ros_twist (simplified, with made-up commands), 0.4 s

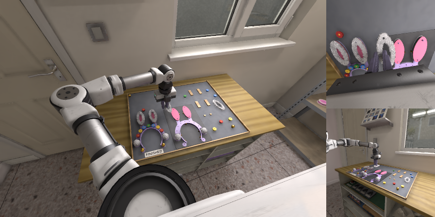R 696 -154 79, 0 1 -100, 8 -100 0, 12. Base. Camera 245 -20 598, 63 -17 -75, -26 -96 0

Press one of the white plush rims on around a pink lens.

twist: {linear: {x: -0.066, y: -0.090, z: -0.039}, angular: {x: -0.01, y: 0.01, z: -0.20}}
gripper: {position: 0.008}
cmd_vel: {linear: {x: 0.000, y: 0.000}, angular: {z: 0.000}}
